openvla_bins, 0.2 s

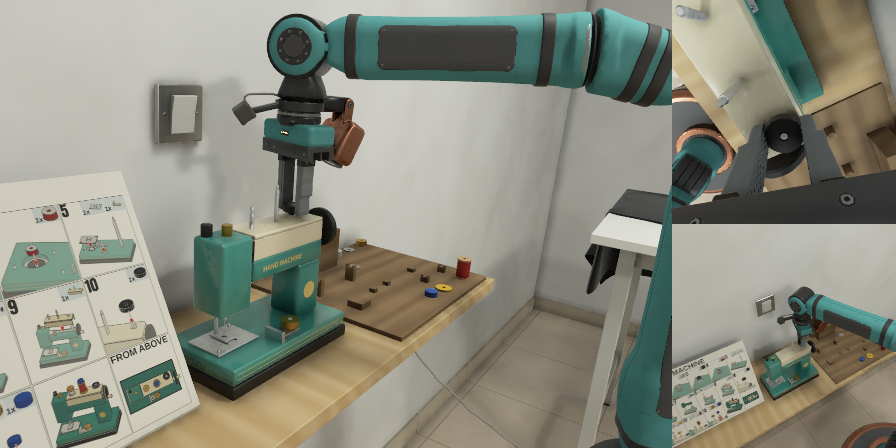R -63 -30 841, -8 96 26, -66 -25 71, 29. Base. Camera 405, 7 -96 -27

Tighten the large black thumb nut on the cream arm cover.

128 128 128 128 130 128 50 128 128 128
